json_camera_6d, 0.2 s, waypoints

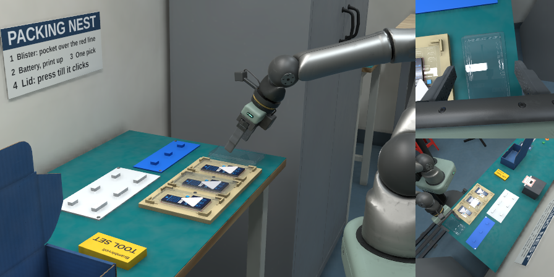R 77 6 1403, -45 73 51, 46 -30 84, 86. Camera 527, 1 -94 -34
{"arm": {"position": [0.077, 0.006, 1.403], "rotation": [-0.762, -0.615, 0.202, 0.461, -0.296, 0.837], "gripper": 0.086}}

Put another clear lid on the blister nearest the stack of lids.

{"arm": {"position": [0.074, 0.019, 1.412], "rotation": [-0.766, -0.608, 0.210, 0.464, -0.296, 0.835], "gripper": 0.086}}
